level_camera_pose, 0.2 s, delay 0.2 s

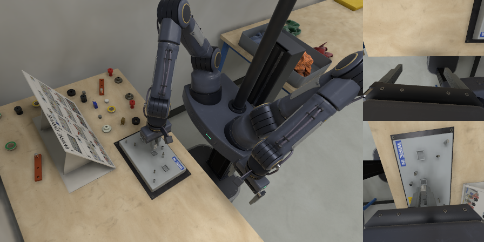R 13 839 560, 0 100 0, -81 1 -59, 13. L 336 797 378, 0 100 0, -53 0 85, 110. Base. Camera 1791, 11 77 63, 99 -15 0
R503710390500600500419501441013 L584699344500600500447500585110 B500500500

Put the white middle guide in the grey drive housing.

R504715389500600500420500440000
